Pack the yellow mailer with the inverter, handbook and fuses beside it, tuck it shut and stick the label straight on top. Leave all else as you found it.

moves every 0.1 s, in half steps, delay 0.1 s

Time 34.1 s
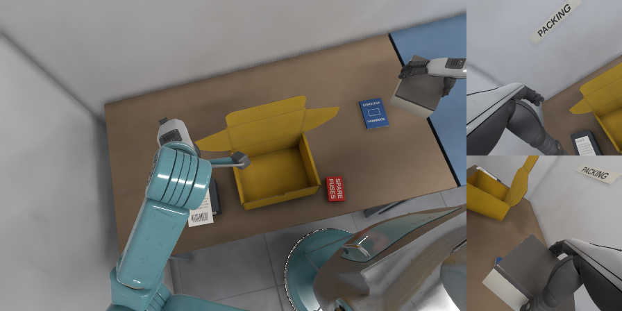C570 R616731377489599506413487548096t516490623i521615618m505612622e686651320 L464651303500600500546500411096t515512623i521394624m504394625e445650234

hold
hold
Rt498523502i499474507m500482502
R494496494
R482496482
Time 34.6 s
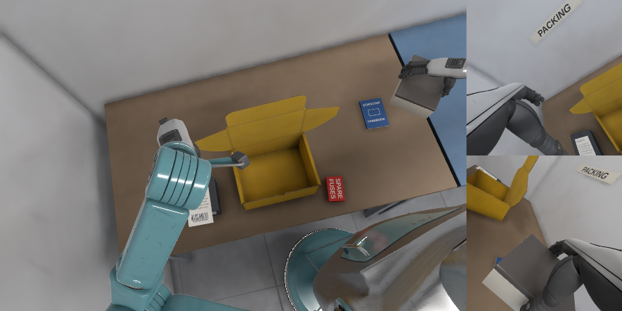C570 R615731377489599506413487548096t516490623i521615618m505612622e686651320 L463651303500600500546500411096t515512623i521394624m504394625e445650234

R464498465
R446498445
R429496432
R417496421
R411496414
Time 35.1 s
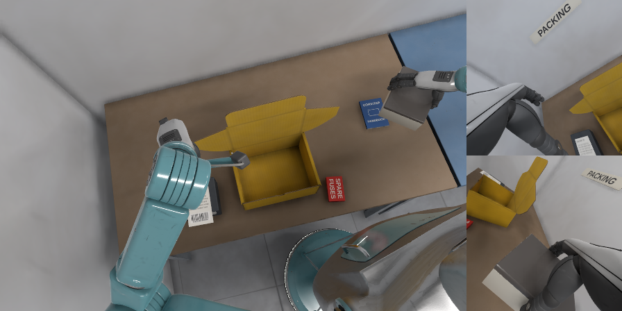C570 R604731367489599506413488548096t516490623i521615618m504612622e685652321 L463651303500600500546500411096t515512623i521394624m504394625e445650234

R411496414
R411496414
R409498415
R407498415t497522502i499473507m500481502
R403496421500506500500
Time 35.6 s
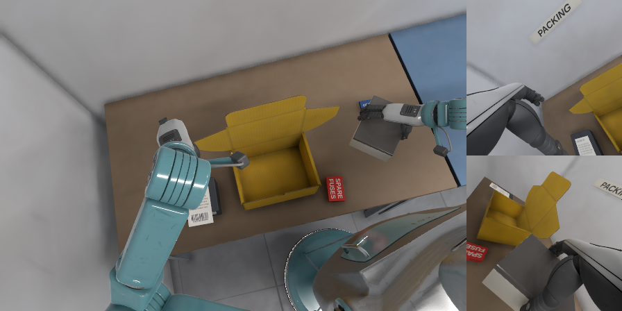C570 R580731344489599506413488548096t516490623i521615618m504612622e677668324 L463651303500600500546500411096t515512623i521394624m504394625e445650234

R397496429500514500500e396602509
R389498444501524502500e370604500
R383498460501534502500e347598486
R377498475500542500500e331584472
R374496484500548500500e323560460
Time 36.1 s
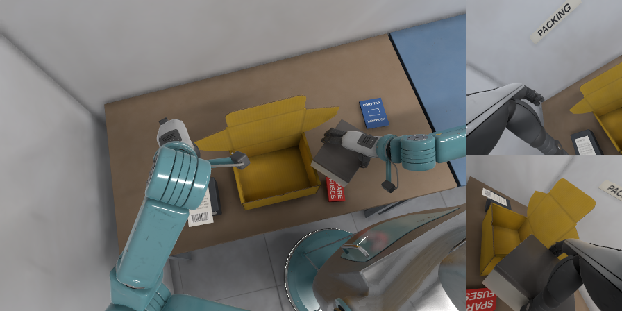C570 R552731327490599508423487563096t515490622i521615618m504612623e647695325 L463651303500600500546500411096t515512623i521394624m504394625e445650234

R373496488500552500500e322536452
R374494490500554500500e326512444
R376496492500552500500e335488446
R387496493501546502500t498521502i500472507e352462461
R417496494502534501500e392454481
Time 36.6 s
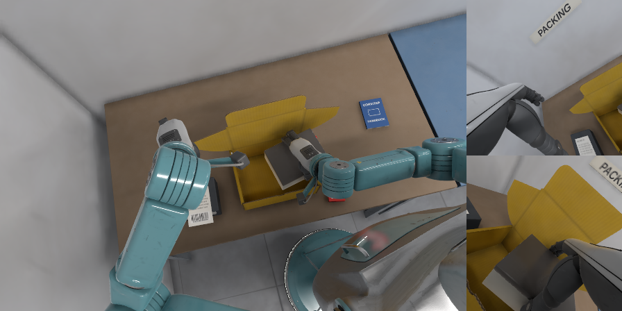C570 R518731324496599511461488591096t515490622i521615618m504612623e600703312 L463651303500600500546500411096t515512623i521394624m504394625e445650234

R449494497502520499500e433460493
R479496500500508500500e470478499
Re492492502
hold
R500498500
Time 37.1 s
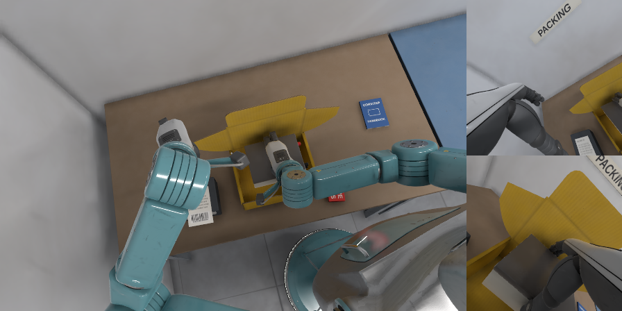C570 R506731323498599512478488597096t515490622i522615619m504612623e584695309 L463651303500600500546500411096t515512623i521394624m504394625e445650234

hold
hold
R500506500e501498504
R500522500499500502500e503496510
R500540500e504494513
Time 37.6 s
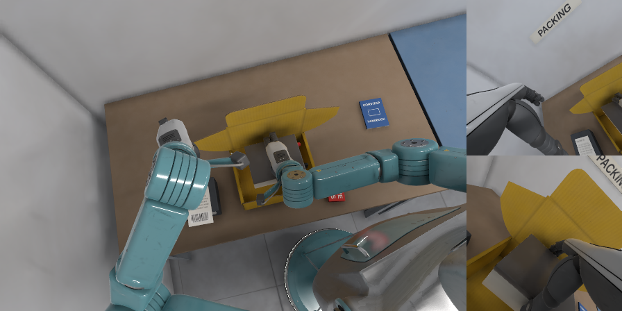C570 R506733323497599512478488597096t515490622i522615619m504612623e584695309 L463651303500600500546500411096t515512623i521394624m504394625e445650234

R502558499e500492515
R502568501i498471507m500480503e497492509
R501570502e497500497
R500568500e495508483
R501568498e492514475
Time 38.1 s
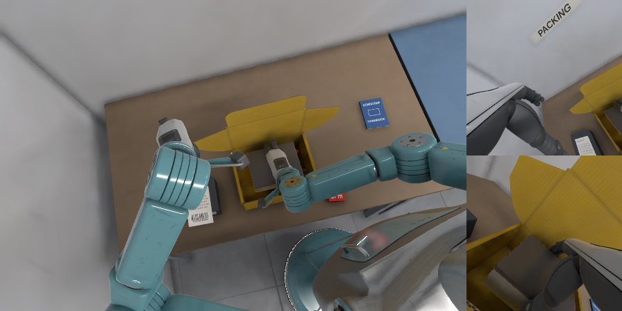C570 R506750324497599511478488597096t515490622i521614619m504612623e584694311 L463651303500600500546500411096t515512623i521394624m504394625e445650234

R499556498501500502500e495510476
R499540498e492508481
R500526500e494504487
R502518499e496504493
R502510499
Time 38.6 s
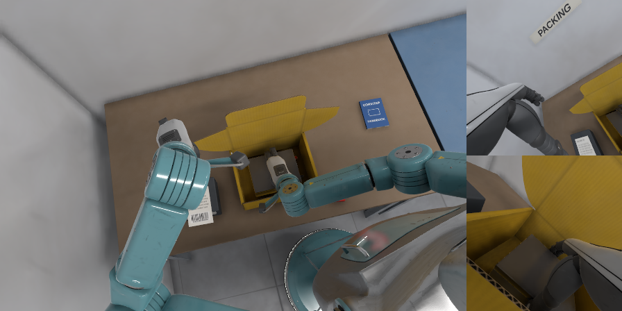C570 R506763324496599512478488597096t515490622i521614619m504612623e583696305 L463651303500600500546500411096t515512623i521394624m504394625e445650234

R500502500
hold
hold
R500498500
hold
hold
hold
R500496500
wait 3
Rt499518502i499474506m500482502 L498514501500506500500e496500478
R500500500t499508501i500488504m500492501 L496532499502516501500e494500454
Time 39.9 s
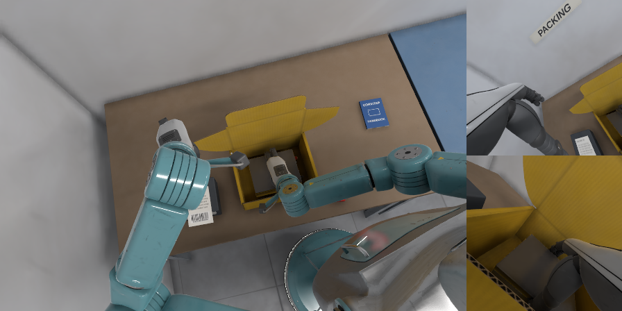C570 R506763324496599512478488597096t515490622i521614619m504612623e583696305 L463651303500600500546500411096t515512623i521394624m504394625e445650234

Rt500499500i500501500m500501500 L491558498504530501500e495518428
R499498498t500499499i500501499m500501499 L487582500506542500500e500536418
R500486500t500498499i500500499m500501499 L484600503509550502500e507538412
R500470500t500498499i500500499m500501499 L482606503511554501500
R500448500t499496498i500503498m500503498 L484608503511556501500
